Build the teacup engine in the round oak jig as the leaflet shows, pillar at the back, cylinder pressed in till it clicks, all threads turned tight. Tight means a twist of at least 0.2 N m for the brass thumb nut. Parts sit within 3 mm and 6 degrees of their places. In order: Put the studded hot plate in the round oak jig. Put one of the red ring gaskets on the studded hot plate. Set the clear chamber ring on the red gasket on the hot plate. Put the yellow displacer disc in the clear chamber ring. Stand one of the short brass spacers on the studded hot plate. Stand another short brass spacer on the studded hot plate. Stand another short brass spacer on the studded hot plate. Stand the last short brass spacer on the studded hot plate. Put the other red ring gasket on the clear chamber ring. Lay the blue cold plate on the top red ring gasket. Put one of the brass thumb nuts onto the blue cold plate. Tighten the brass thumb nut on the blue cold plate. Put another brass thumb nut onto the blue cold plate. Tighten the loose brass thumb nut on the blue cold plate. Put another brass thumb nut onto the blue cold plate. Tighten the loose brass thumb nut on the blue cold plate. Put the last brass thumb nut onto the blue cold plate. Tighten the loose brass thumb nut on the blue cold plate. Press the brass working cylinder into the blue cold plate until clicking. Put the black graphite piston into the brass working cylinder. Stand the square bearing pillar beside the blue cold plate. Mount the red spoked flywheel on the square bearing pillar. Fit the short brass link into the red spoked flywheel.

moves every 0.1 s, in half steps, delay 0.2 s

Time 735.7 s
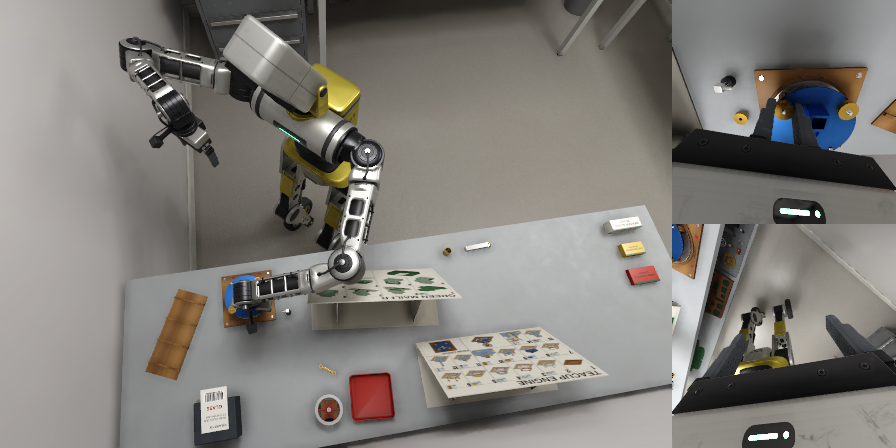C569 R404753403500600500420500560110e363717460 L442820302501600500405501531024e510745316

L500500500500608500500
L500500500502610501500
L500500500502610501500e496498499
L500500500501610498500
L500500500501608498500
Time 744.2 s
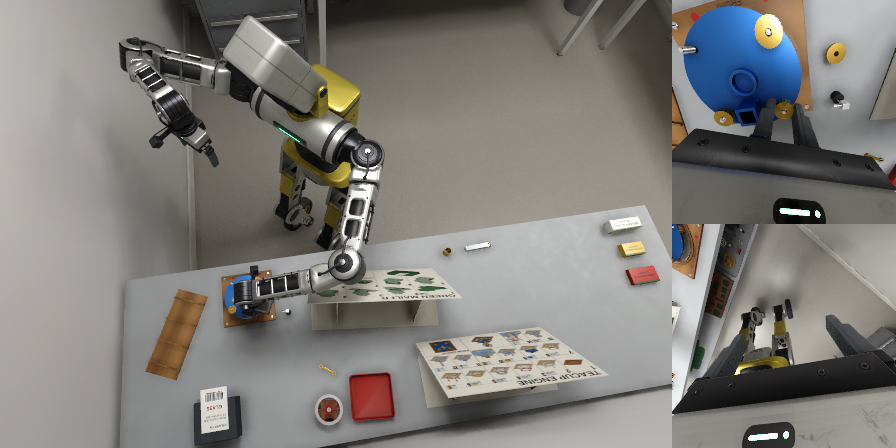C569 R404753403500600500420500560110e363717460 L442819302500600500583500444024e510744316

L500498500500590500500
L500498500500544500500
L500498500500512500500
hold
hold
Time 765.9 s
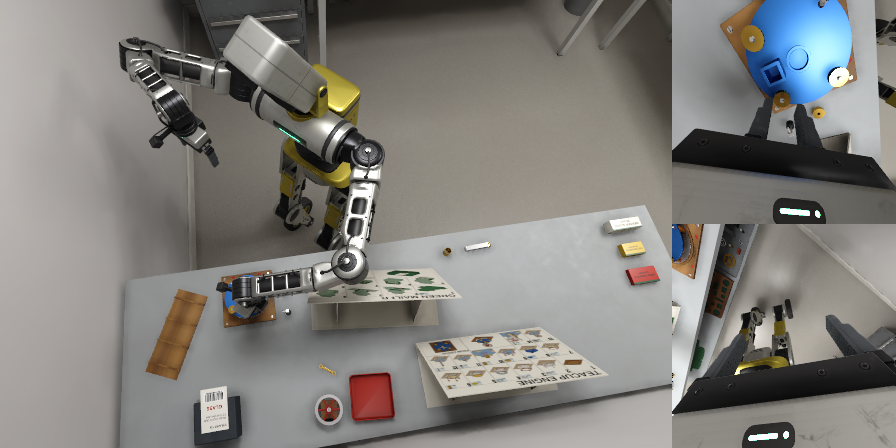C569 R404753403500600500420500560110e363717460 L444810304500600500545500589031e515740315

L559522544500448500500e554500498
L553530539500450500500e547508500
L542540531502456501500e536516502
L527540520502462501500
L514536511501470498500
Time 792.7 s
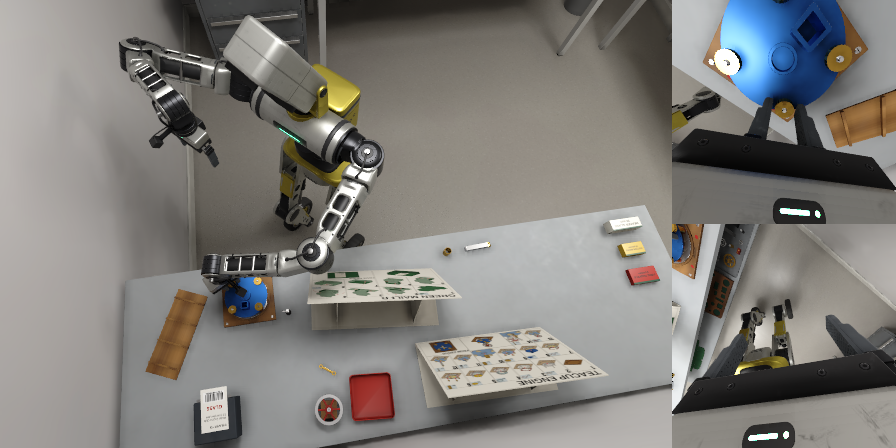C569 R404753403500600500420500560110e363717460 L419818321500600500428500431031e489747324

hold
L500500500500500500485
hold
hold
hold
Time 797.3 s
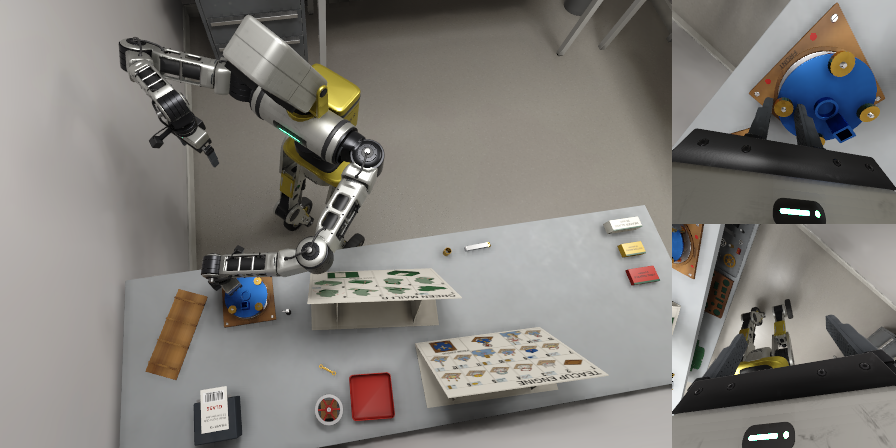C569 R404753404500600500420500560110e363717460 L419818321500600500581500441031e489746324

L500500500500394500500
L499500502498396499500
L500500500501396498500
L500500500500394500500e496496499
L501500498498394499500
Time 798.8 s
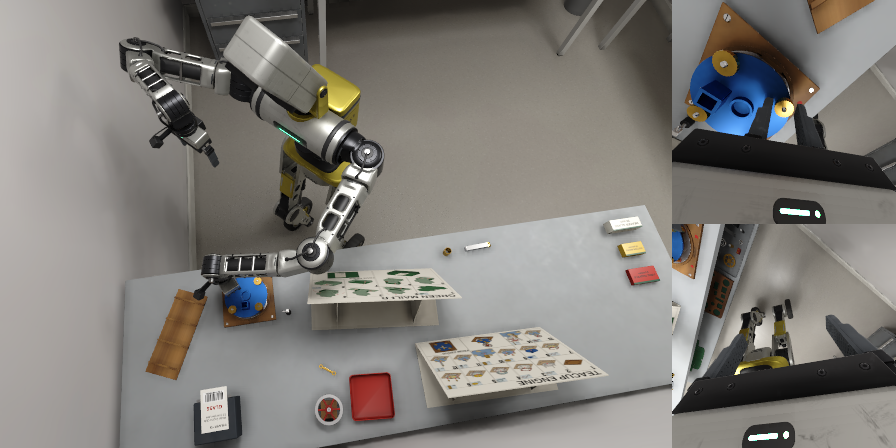C569 R404753403500600500420500560110e363717460 L419818321500600500428500569031e489746324

L500500500501396498500
L500500500500394500500
L500500500500394500500e503500500
L500500500500396500500
L500500500498402499500
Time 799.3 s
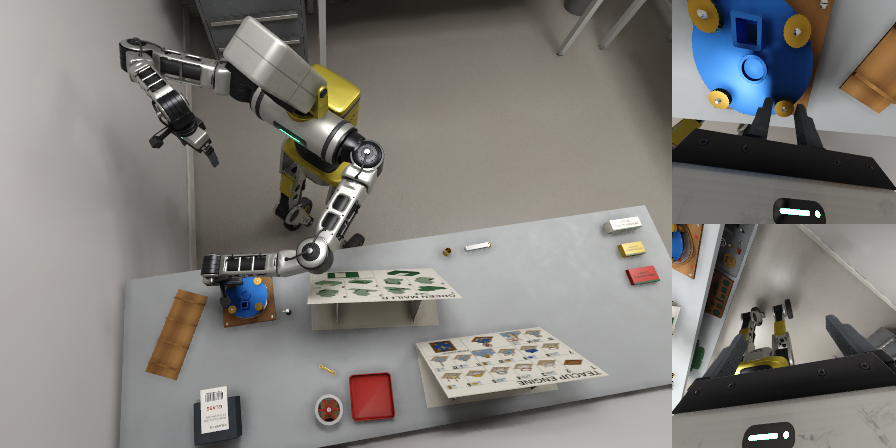C569 R404753403500600500420500560110e363717460 L419818321500600501403500477031e489747324

L501500498498438499500
L500500500
L500500500502498501500
L500500500502500501485
hold
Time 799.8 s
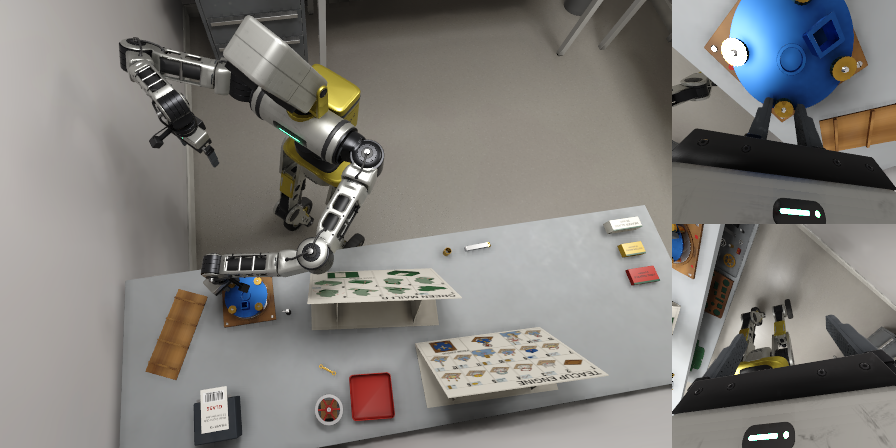C569 R404753403500600500420500560110e363717460 L419818321500600500431500428031e489747324

hold
hold
L499500502500508500500
L499500502500544500500e494494501
L499500502500584500490
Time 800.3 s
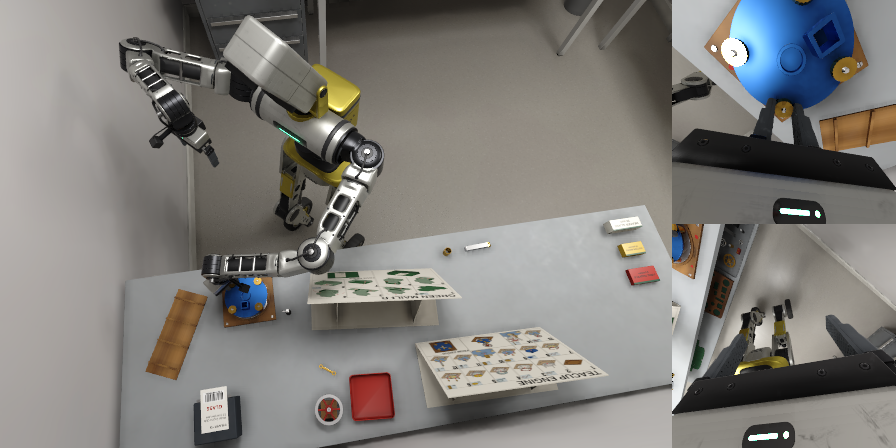C569 R404753403500600500420500560110e363717460 L419818321500600501426500433024e490747323

L499500502500602500500
L500500503500606500500e500496500
L500500503500606500500
L502500501500606500500
L502500501500606500500
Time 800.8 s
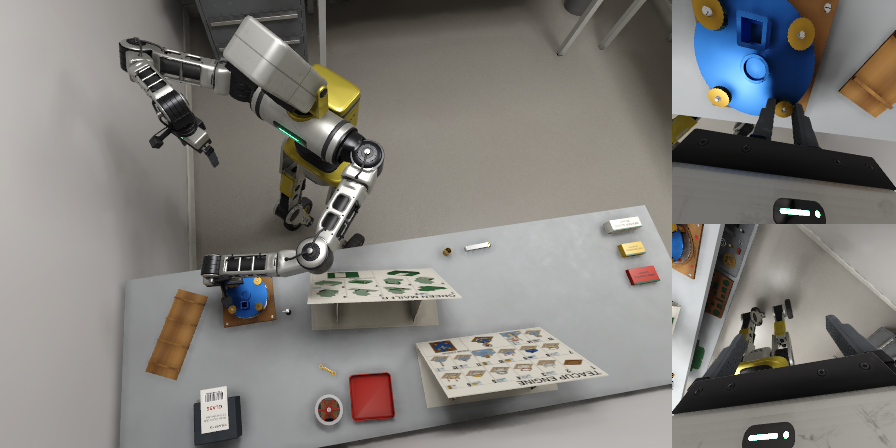C569 R404753403500600500420500560110e363717460 L419818321500600500401500512024e489746324

L502500501502606501500e498496499
L502500501502606501500
L502500501502606501500
L502500501502606501500
L502500501502604501500e503498500
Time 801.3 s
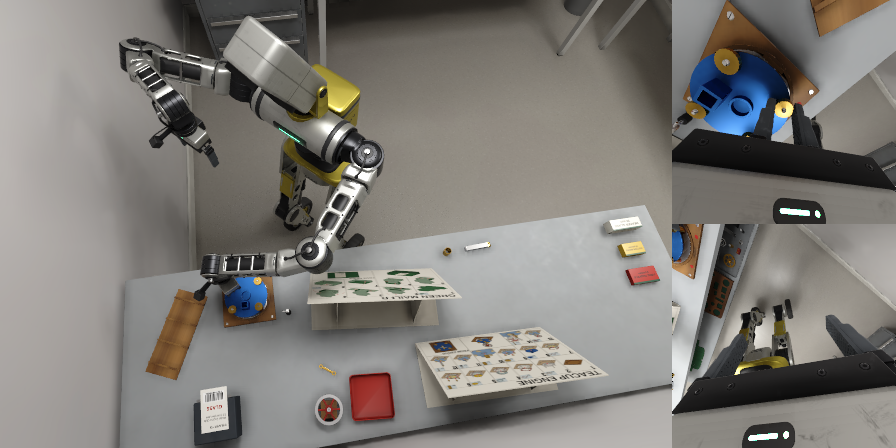C569 R403753403500600500420500560110e363717460 L419818321500600500457500590024e489746324

L503500500502604501500
L503500500500606500500
L503500500500606500500e501496498
L503500500500604500500
L503500500500604500500
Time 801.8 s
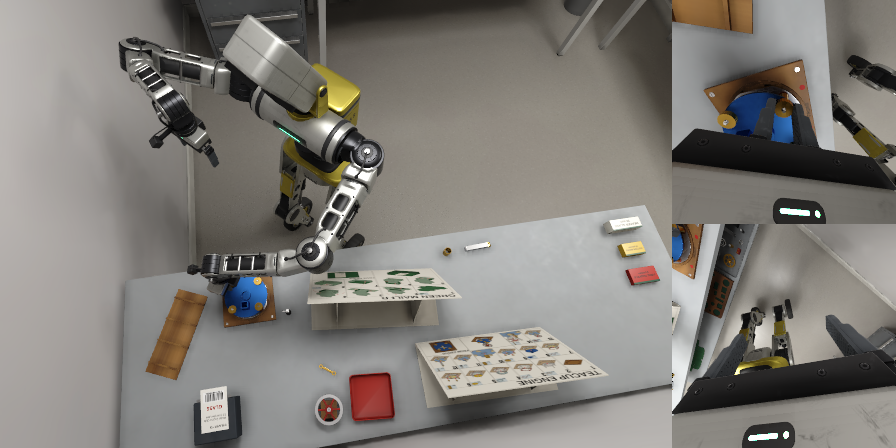C569 R404753404500600500420500560110e363717460 L419818321500600501561500579024e489746324

L501500498500606500500
L501500498500606500500e497494500
L501500498500604500500
L501500498499604502500
L501500498500606503500
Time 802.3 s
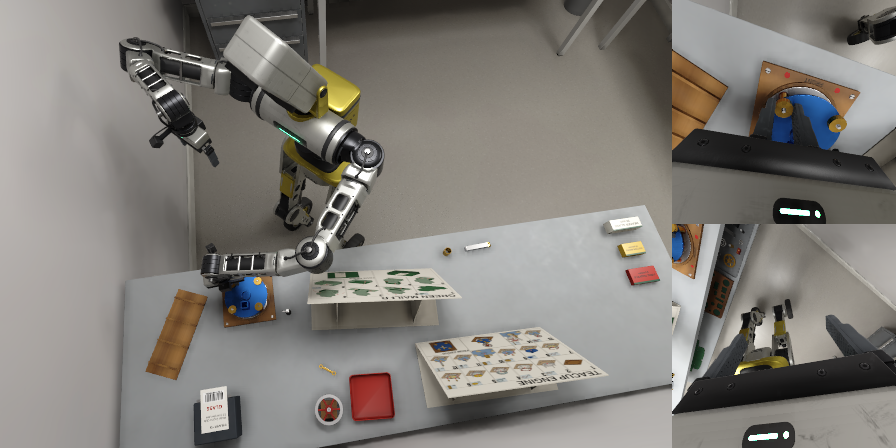C569 R404753404500600500420500560110e363717460 L419818321500600501600500492024e489746324

L501498498502606501500e501496498
L500498497502606501500
L500498497500606503500
L500498500500598503500
L500500500500560503500e501496498
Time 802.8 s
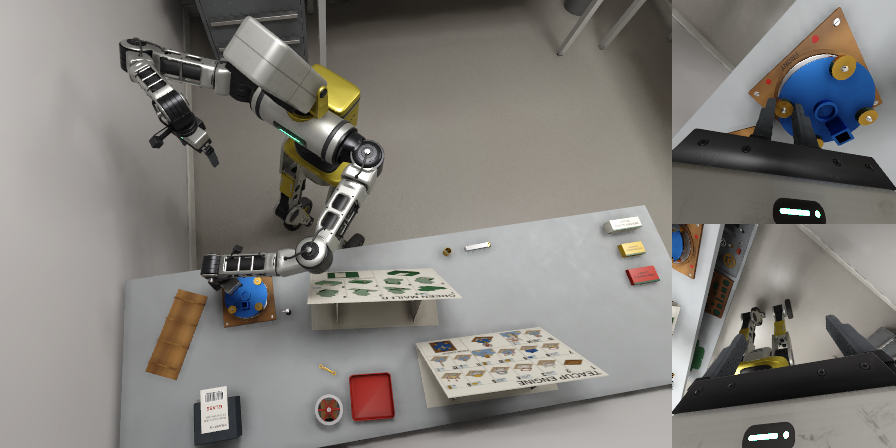C569 R404753403500600500420500560110e363717460 L419818321500600500547500412024e489746324

L500498500502520501500
hold
L500500500500500500500
hold
L500498500500500500510
L500498500500500500507
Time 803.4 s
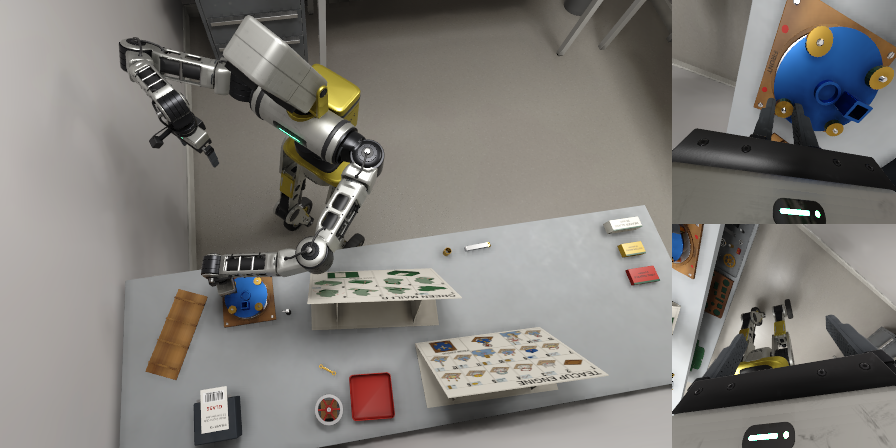C569 R404753403500600500420500560110e363717460 L419818321500600500531500405024e489746324

hold
hold
L500502500500492500500
L500502500500454500500
L500500500500414500500
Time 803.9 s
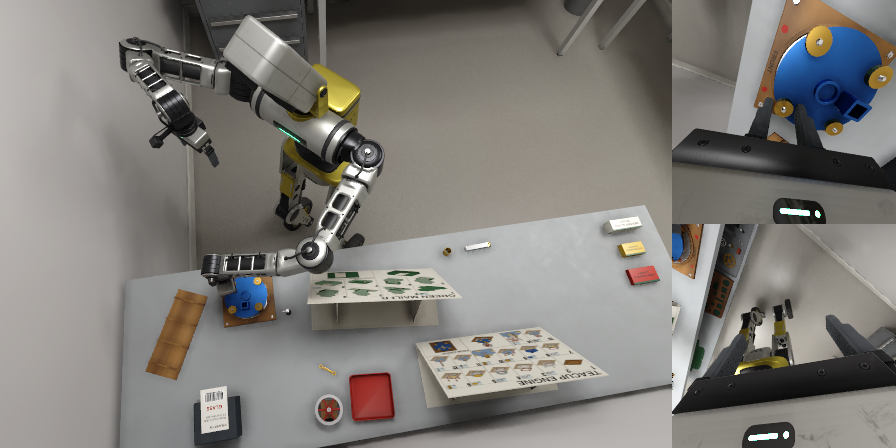C569 R404753403500600500420500560110e363717460 L419818321500600500532500405031e489745324

L500500500500396500500e503498500
L500500500500394500500
L499500502501392498500
L500500500501392498500e497498500
L500500500500392500500
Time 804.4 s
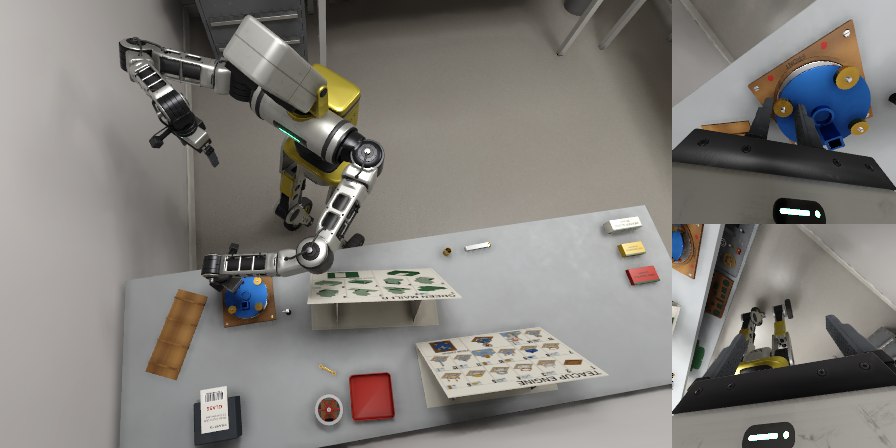C569 R404753403500600500420500560110e363717460 L419818321500600501595500470031e489746324

L500498500500392500500
L500500500500392500500
L500500500500392497500e500500503
L500500500501392498500
L500500500500394500500e498494499
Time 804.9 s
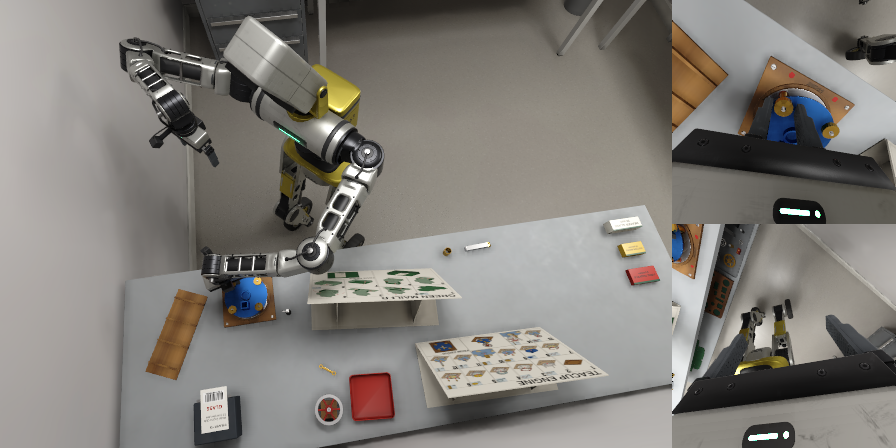C569 R404753403500600500420500560110e363717460 L419818321500600501581500558031e489746324

L502502501500394500500
L500498500500392500500
L500500500501392498500
L500500500501392498500e499498502
L500500500500392500500
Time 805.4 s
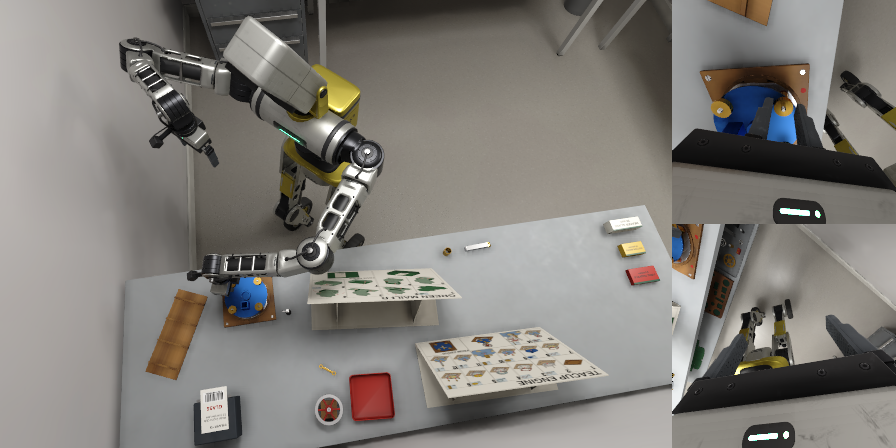C569 R404753403500600500420500560110e363717460 L419818321500600501483499599031e489747323

L500500500500392500500
L500502500501392498500e502500501
L500500500500392497500
L500498500498392499500
L500500500500392500500e501500498
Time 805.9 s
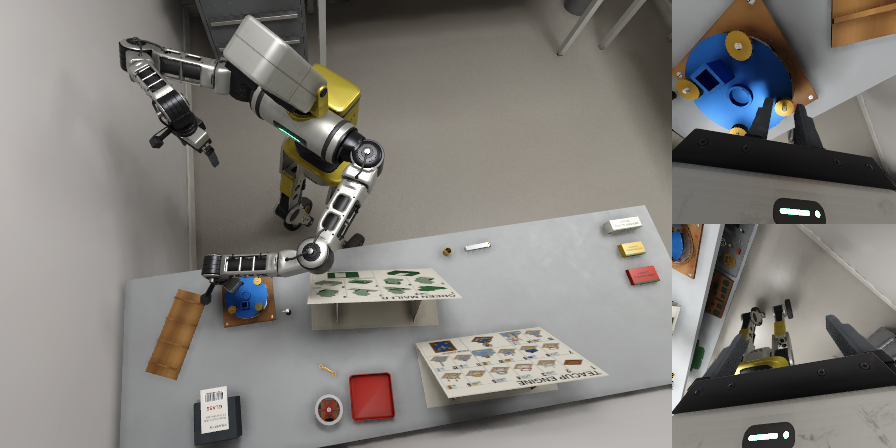C569 R404753403500600500420500560110e363717460 L419818321500600501411500546031e489746324

L500500500500392500500
L500500500500394500500
L500500500500394500500e500500500
L500500500500400500500
L500500500500436500500
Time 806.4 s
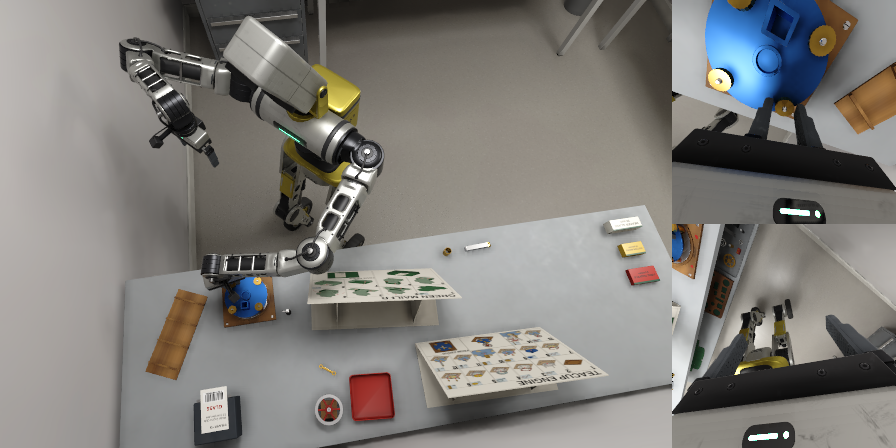C569 R404753403500600500420500560110e363717460 L419818321500600501420500440031e489747324

hold
L500500500
L500500500500500500485
hold
hold
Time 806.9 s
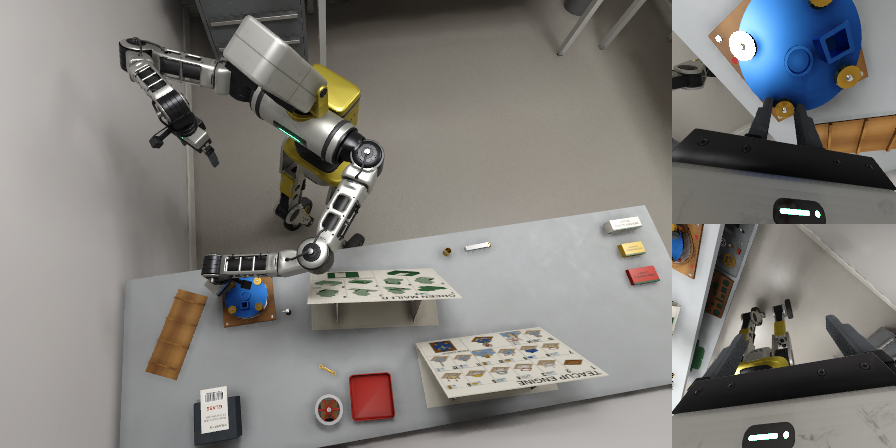C569 R404753403500600500420500560110e363717460 L419818321500600501440500420024e489747324

L500500500
L500500500500508500500
L500500500500548500490
L500500500500588500500e497494500
L500500500500606500500
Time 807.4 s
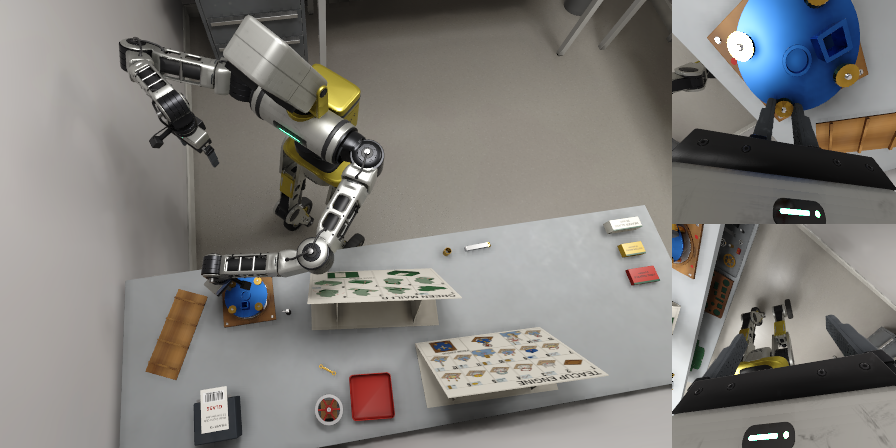C569 R404753403500600500420500560110e363717460 L419818321500600501429500430024e489747324

L500500500500602500500
L500500500500564500500
L500500500500522500500
L500500500500504500500
hold
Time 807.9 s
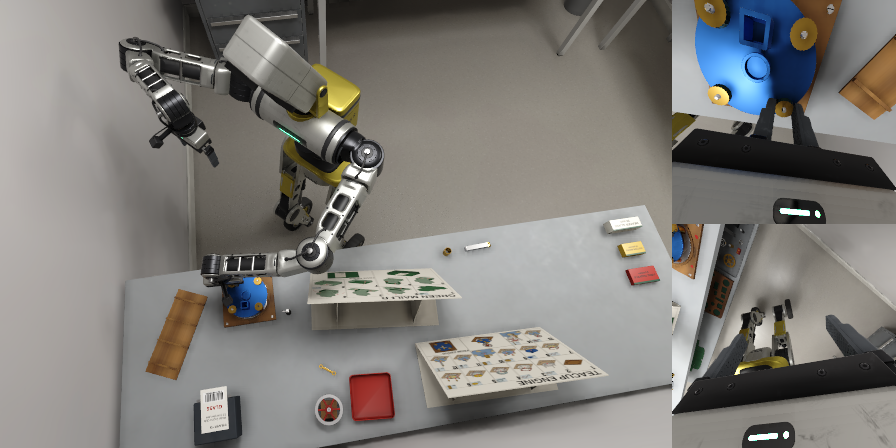C569 R404753403500600500420500560110e363717460 L419818321500600501400500491023e489747324

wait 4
L500502500
hold
hold
L500502500500542500500
L500502500500584500500e503494500
L502502501502598501500
L502502501502600501500
L502502501500602500500
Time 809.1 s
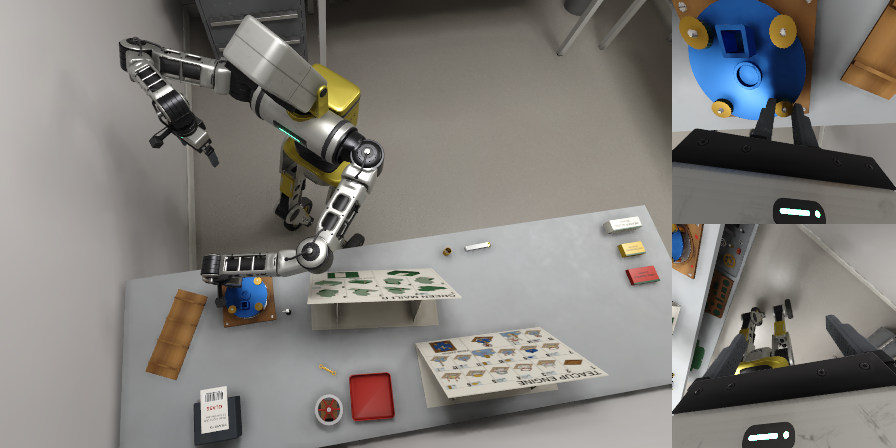C569 R404753404500600500420500560110e363717460 L419818321500600501408500540023e489746324

L502502501500596500500e500496500
L500500500500470500500
hold
hold
hold
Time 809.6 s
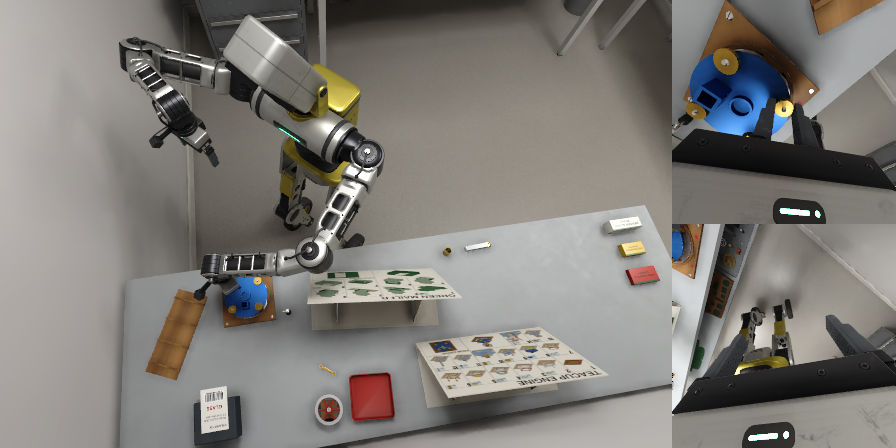C569 R404753403500600500420500560110e363717460 L419818321500600500422500563024e489747324

hold
L500500500500544500500
L500500500500590500500
L500500500500608500500
L500500500500610500500e500496500
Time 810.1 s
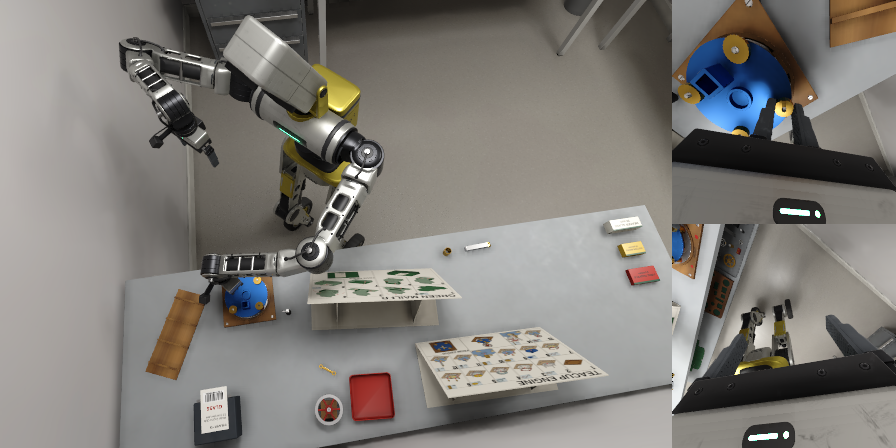C569 R404753403500600500420500560110e363717460 L419818321500600500437500577024e489747324

L500500500502612501500
L500500500500612500500
L501500498500610500500e500496500
L501500498500604500500
L500500500500566500500
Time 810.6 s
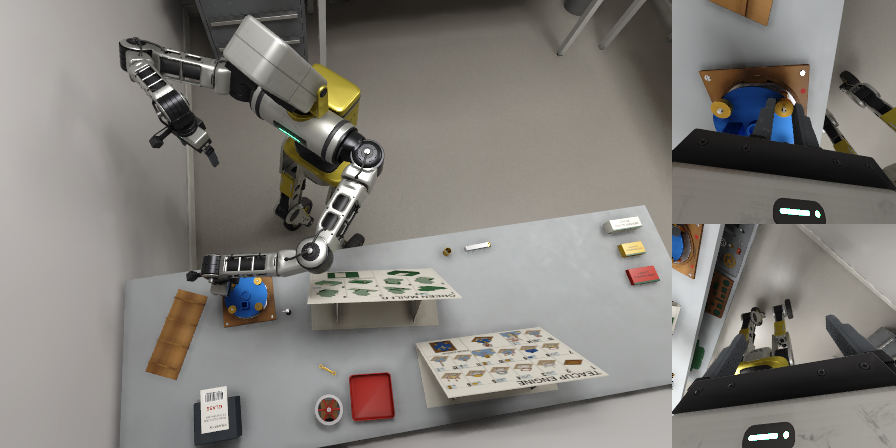C569 R404753404500600500420500560110e363717460 L419818321501600500542499591025e489747324

L500500500500526500500
hold
hold
hold
hold
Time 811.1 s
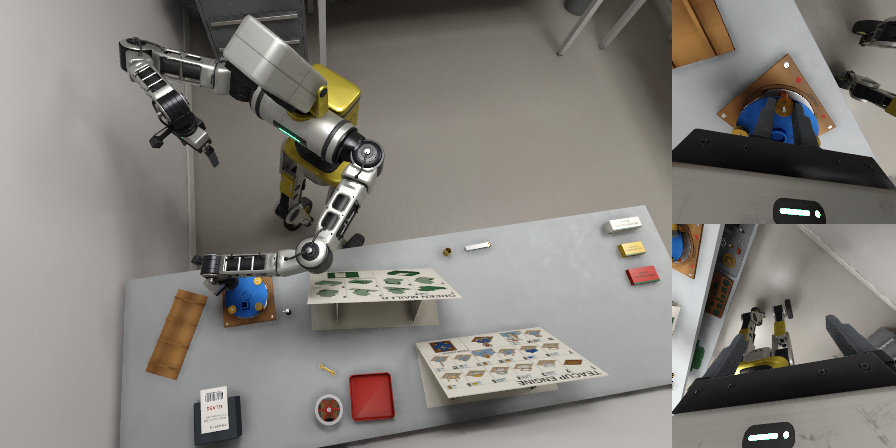C569 R404753403500600500420500560110e363717460 L419818321501600500567499575024e489747324

hold
L498500499500498500500
L497500498500494500500
L496500495500492500500
L496500495502492501500
L498500496502492501500
L498500496500492500500
L498500496500494500500
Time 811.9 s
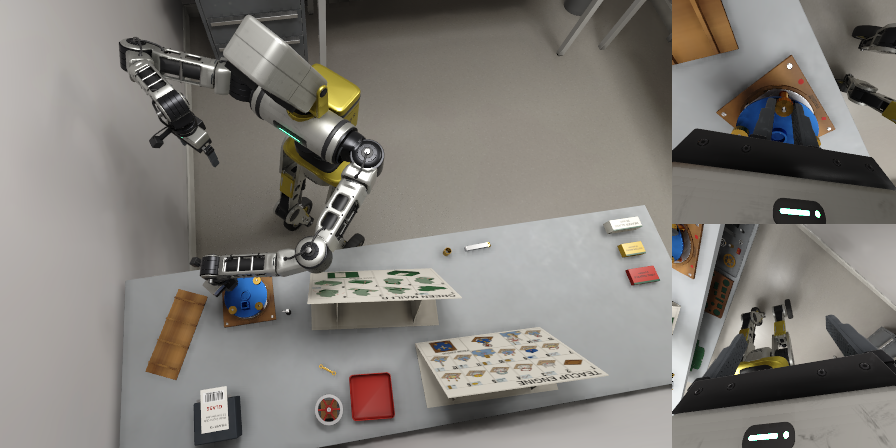C569 R404753404500600500420500560110e363717460 L418818320500600501562499579024e488747324

hold
L500500500500502500500
L502500501500506500500
hold
hold
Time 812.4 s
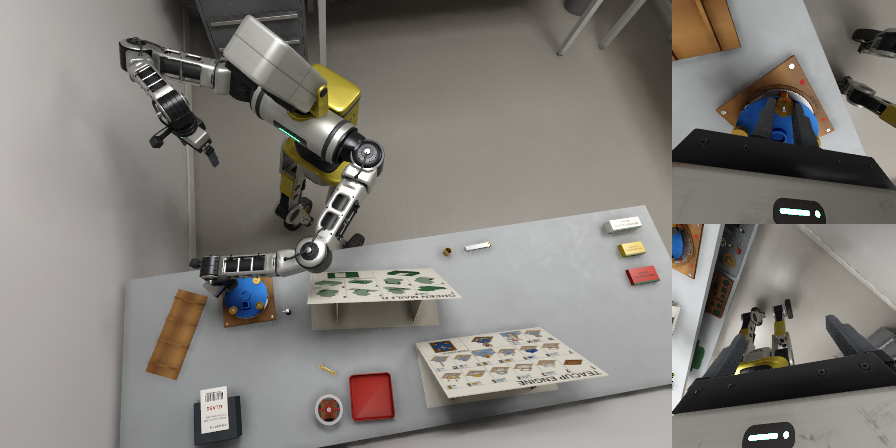C569 R404753403500600500420500560110e363717460 L418818320500600501562499578024e488747324

hold
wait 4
L500500500500502500510
L500500500500502500507
hold
L500500500500500500500
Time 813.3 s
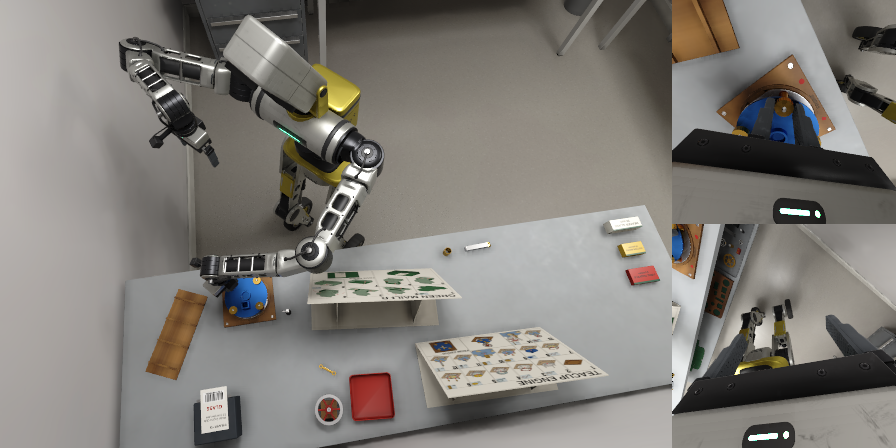C569 R404753403500600500420500560110e363717460 L418818320500600501563499578031e488747324

L500486500500498500500
L502460501500496500500
L514436505500490500500e519458484
L535420513500480500500
L559416521500474500500
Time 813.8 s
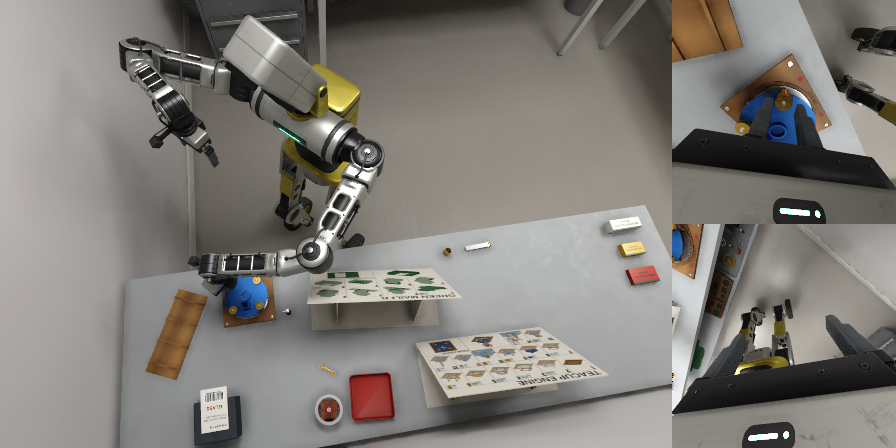C569 R403753403500600500420500560110e363717460 L421808321500600500558500581031e490742322

L579420528500470500500
L589426531501468498500
L592426534501470498500
L592426534501470498500
L592426534501468498500e582458496
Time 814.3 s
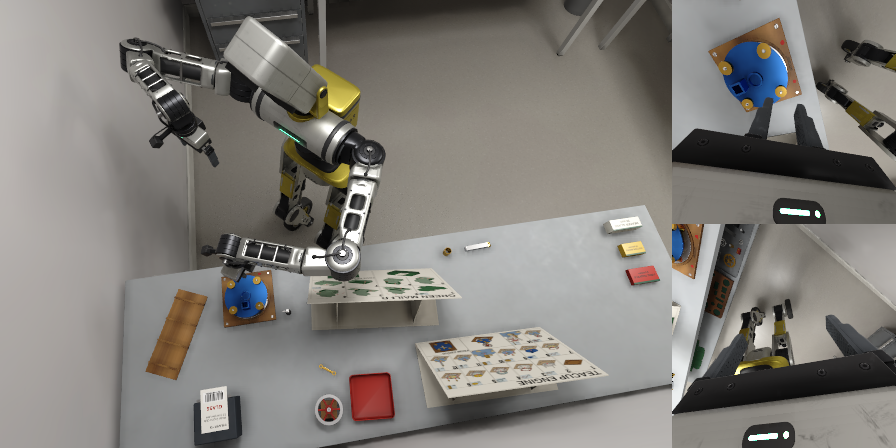C569 R404753403500600500420500560110e363717460 L443787329499600500533500594031e511730315

L591426532501468498500
L592426534501470498500
L591426532501470498500
L589428531501470498500
L582434531501472498500
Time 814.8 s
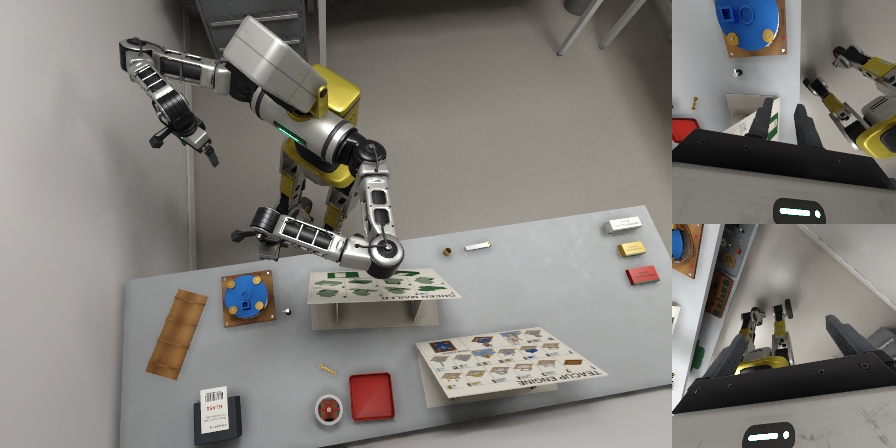C569 R404753403500600500420500560110e363717460 L465768337499600499508501600031e534721316

L570444527501476498500
L556456519501482498500
L542466514501488498500
L526480509501492498500
L509492504
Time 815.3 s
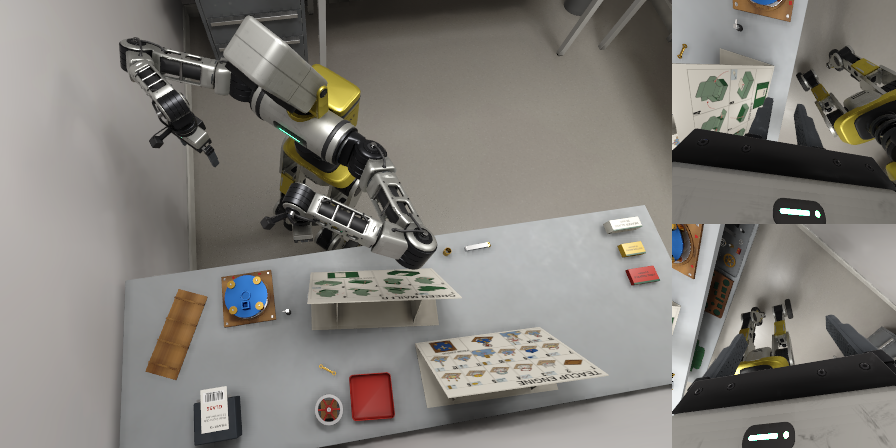C569 R404753403500600500420500560110e363717460 L483754343499600499488500599031e549717321

hold
hold
hold
B500500501
B500500505
B500500511
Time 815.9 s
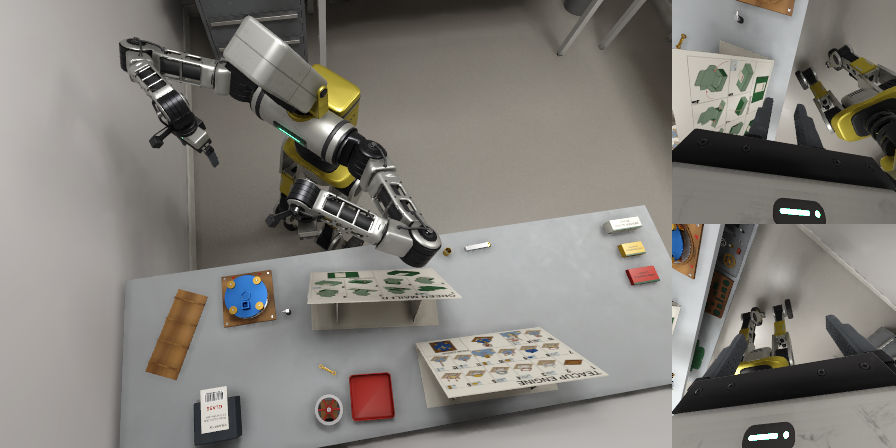C569 R404753403500600500420500560110e363717460 L484753344500600500486500599031e550717321

B500500518
B500500524
B500500529
L503500500 B500500534
B500500540
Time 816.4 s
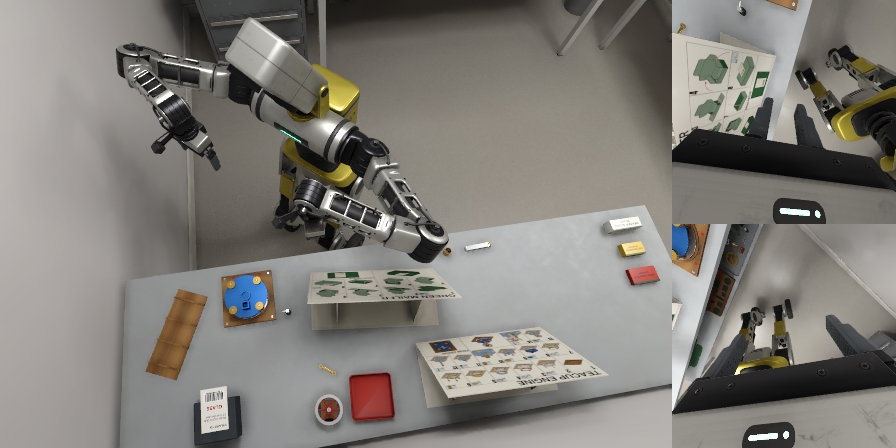C569 R406753397500600500416500554110e361717450 L490753344500600500479500598031e558717326

R501500498 B500500545
L500500500 B500500550
B500500555
B500500559
B500500563
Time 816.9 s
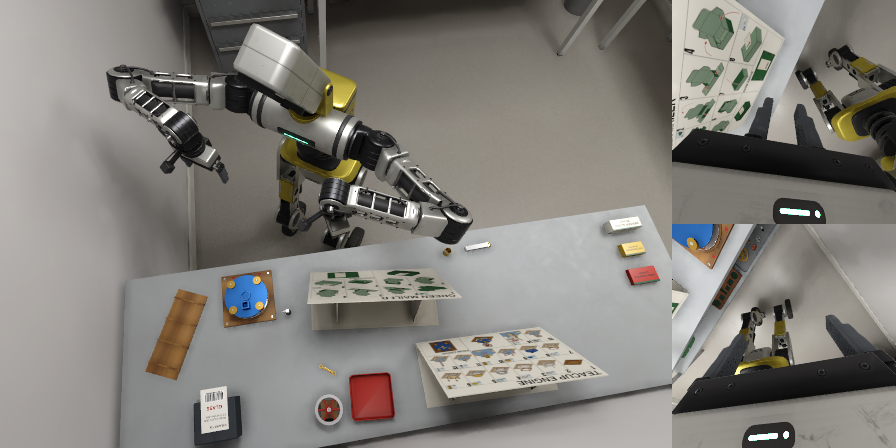C569 R413753383500600500407500538110e360717427 L506753346500600500462500592031e576717341

B500500567
L500500500500498500500 B500500570
Le502492504 B500500573
B500500577
L502500501 B500500579
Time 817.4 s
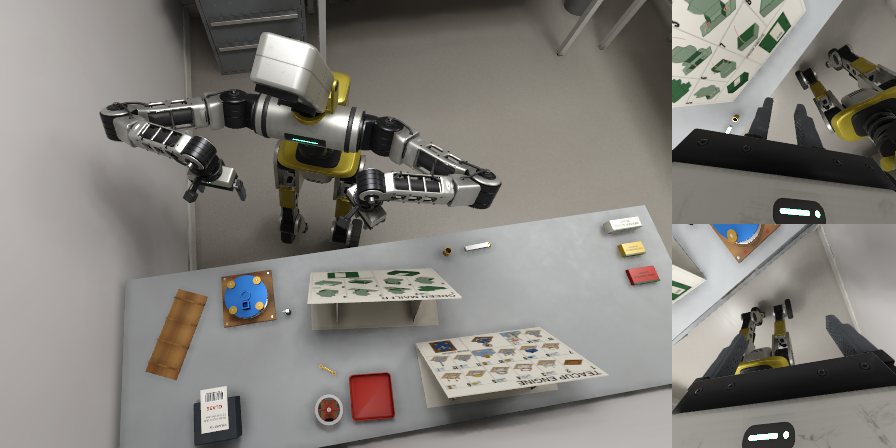C569 R429753366500600500401500512110e365717395 L528753354500600500438500579031e597716367

B500500581
B500500582
B500500583
B500500584
B500500584
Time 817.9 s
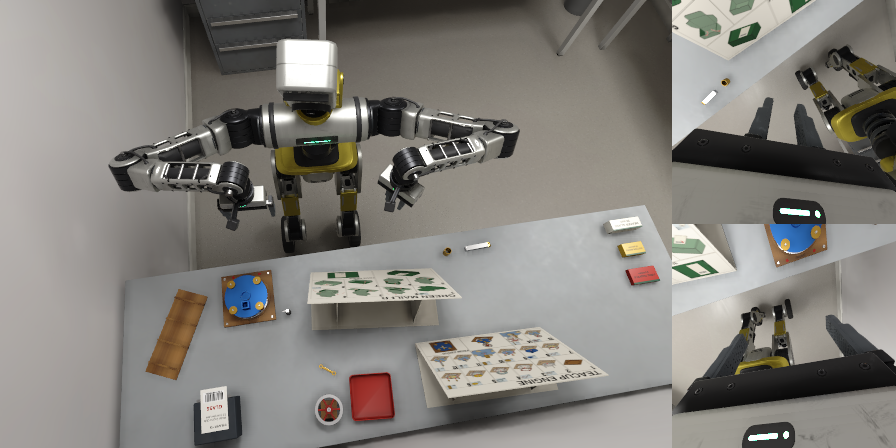C569 R449753352500600500401500484110e383717359 L548753368500600500419500558031e611716405

B500500584
B500500583
B500500583
B500500581
B500500579
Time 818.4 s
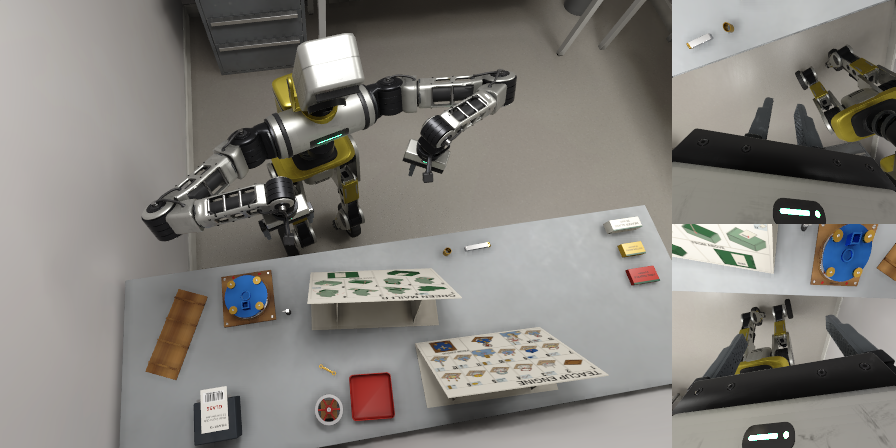C569 R476753344500600500411500454110e411717329 L565753391500600500404500530031e613716446

B500500577
R500500500 B500500575
B500500571
B500500568
B500500564
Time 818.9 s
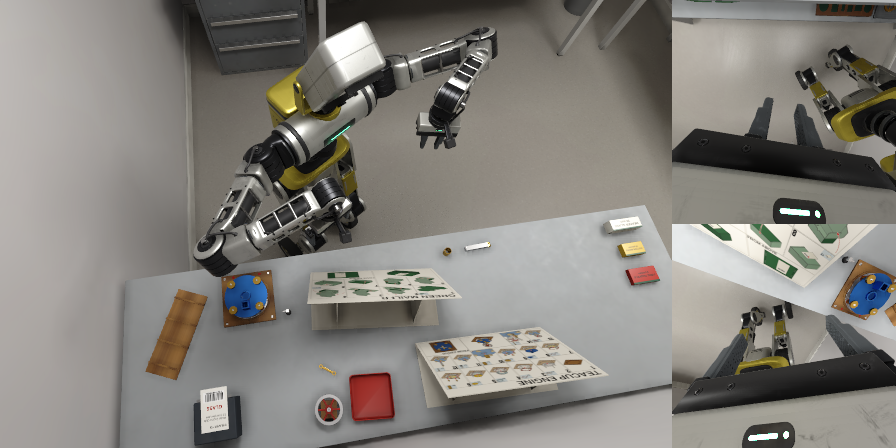C569 R505753346500600500431500428110e444717312 L574753418500600500400500498031e604716482

B500500560
B500500556
B500500552
B500500546
L500500497 B500500541
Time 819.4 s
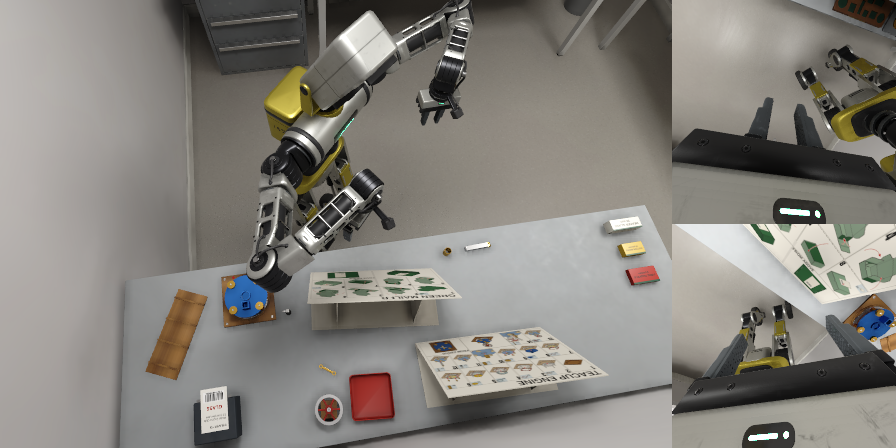C569 R522753351500600500447500415110e472717305 L575753437500600500403500477031e590716507

B500500536
B500500531
B500500525
R498500499 B500500519
B500500513
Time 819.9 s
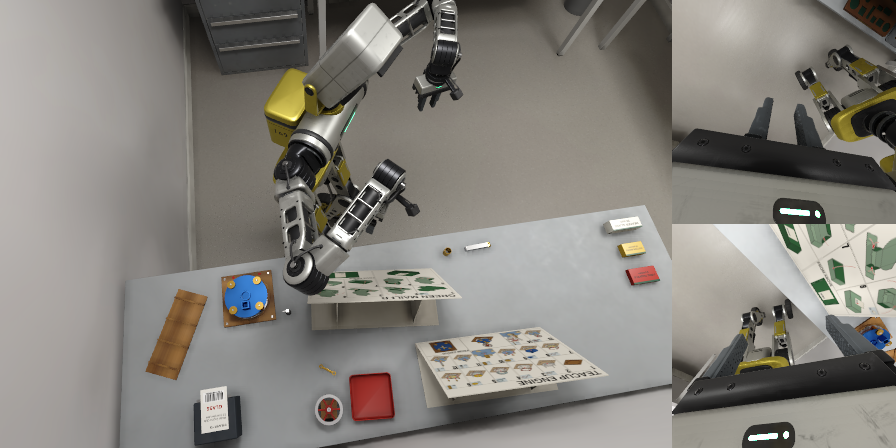C569 R534753358500600500461500408110e489717305 L573753450500600500407500463031e579716519

L500500500500502500500 B500500507
hold
hold
R520518497500500500460
R541536495500498500460
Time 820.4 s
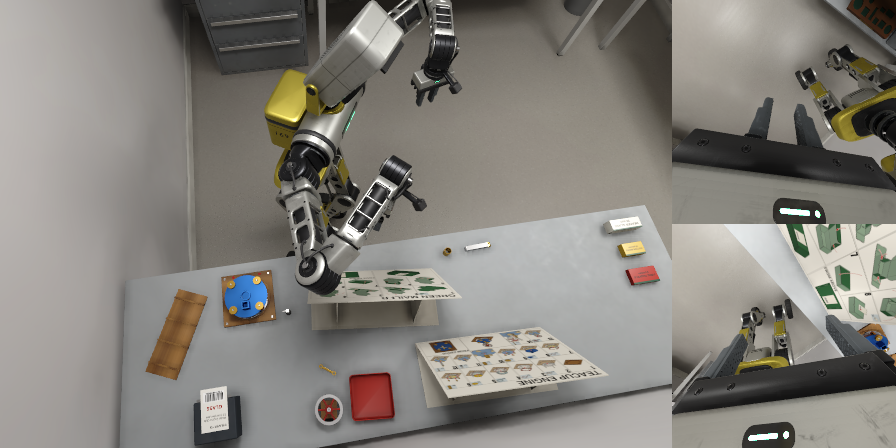C569 R536753359500600500463500407110e492717305 L573753452500600500408500461031e577716522

R561554495500498500460
R575566493500498500470
R583574492
R589580491501498498500
R592580491500498497500e556528519
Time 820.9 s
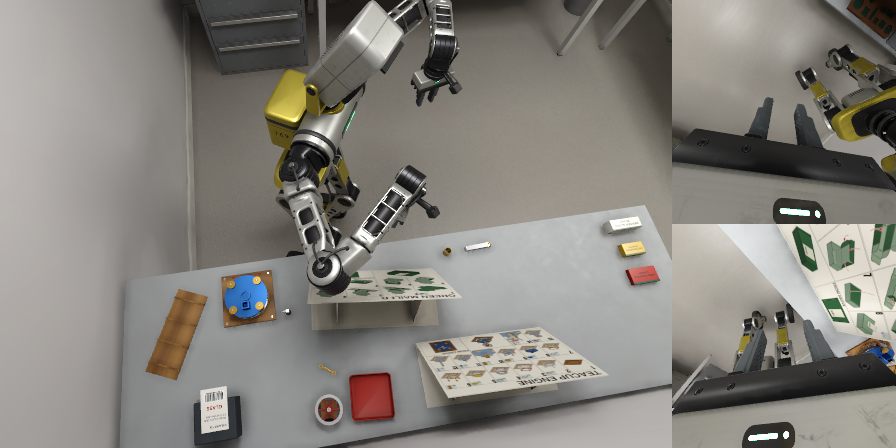C569 R553768357499600500464500407040e503723306 L573753452500600500408500461031e577716522

R592580491498496499500e558528523
R592580491e555528526
R590582492501498498500
R592580491500498497500
R590578490500498497500
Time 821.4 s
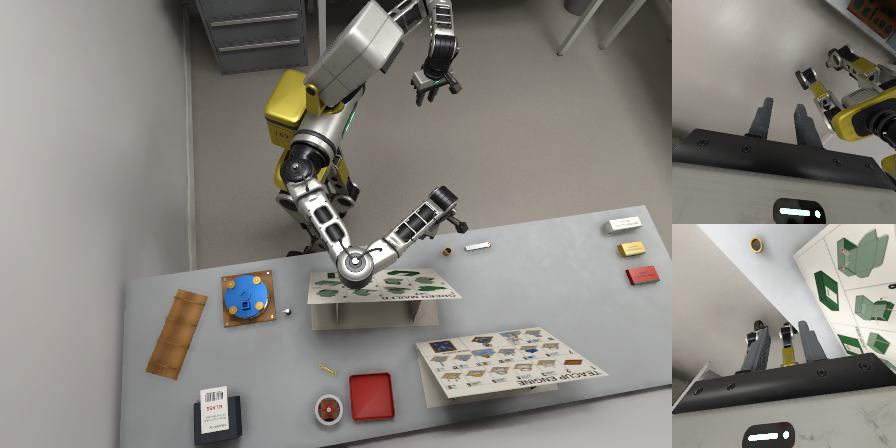C569 R575788354499600500467500406040e519732313 L573753452500600500408500461031e577717521

R589580491500498497500
R583578492500498497500
R561576495500498497500
R537572497500498497500
R518558499e513526522
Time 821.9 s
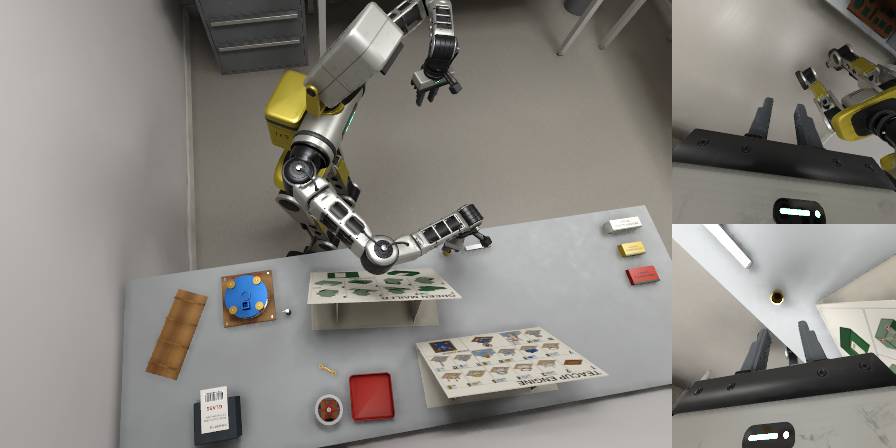C569 R599812352500600500469500405040e533744326 L573753452500600500408500461031e577717521

R507542500e508514513
R503522500
R500508500500500500500
hold
R500498500
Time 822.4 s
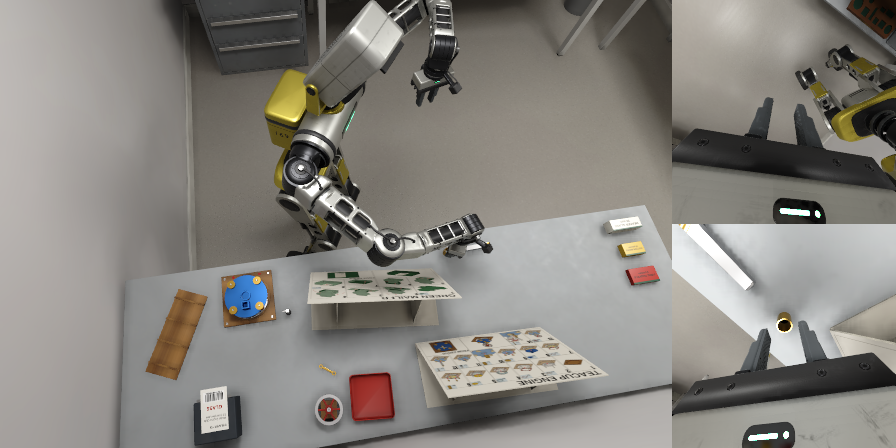C569 R602822352500600500469500405040e535748329 L573753452500600500408500461031e577716522

hold
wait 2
R498516499
R498530499
R500534500502498501500
R502528501
